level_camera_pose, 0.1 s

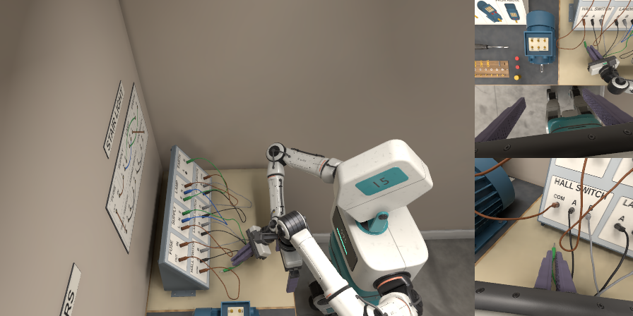R -45 1565 767, -67 71 -22, -31 0 95, 8. L 121 1198 562, 0 100 0, -17 0 99, 128. Base. Camera 2427, -2 76 65, 100 2 0
R489891442433571478469500595008 L530799391500600500483500599128 B500500500

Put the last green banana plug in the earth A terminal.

R487893441433571478469500595020
